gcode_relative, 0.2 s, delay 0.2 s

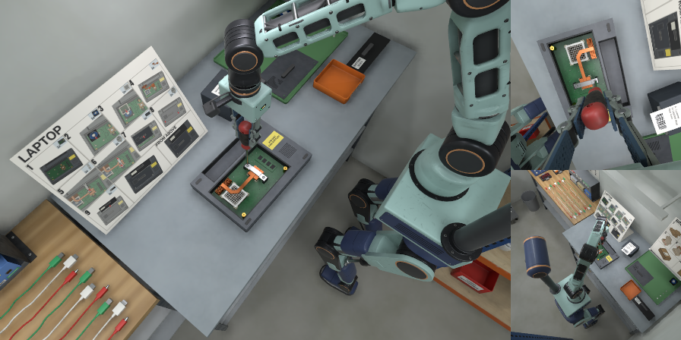R 464 233 192, 0 0 -100, 100 -5 0, 31. Base. Camera 179 574 884, 27 -36 -89, -79 -61 0

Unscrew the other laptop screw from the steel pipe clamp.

G91 G1 X-1.5 Y1.3 Z-0.9 A0.0 B0.2 C-24.9 S0.7
